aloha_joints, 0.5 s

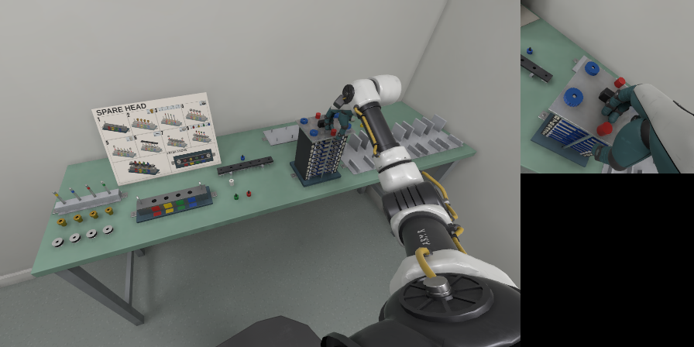R joints 36 48 73 46 -76 -3, 534 -577 239, 2 3 -100, 99 -17 2, 41, tips 14 20 124, 23 78 125, 7 74 124, -10 41 62, -21 39 56. Torso joints 413. Base. Head -28 45. Camera 66 -44 713, 62 -33 -71, -47 -88 0
[0.621, 0.846, 1.281, 0.796, -1.320, -0.053, 0.42, 0.014, 0.020, 0.124, 0.023, 0.078, 0.125, 0.007, 0.074, 0.124, -0.010, 0.041, 0.062, -0.021, 0.039, 0.056, 0.413, 0.000, 0.000, 0.000, -0.487, 0.786]

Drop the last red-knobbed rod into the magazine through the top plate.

[0.662, 0.854, 1.295, 0.795, -1.369, -0.046, 0.43, 0.015, 0.021, 0.124, 0.024, 0.074, 0.125, 0.006, 0.080, 0.125, -0.010, 0.041, 0.065, -0.021, 0.039, 0.059, 0.413, 0.000, 0.000, 0.000, -0.487, 0.787]
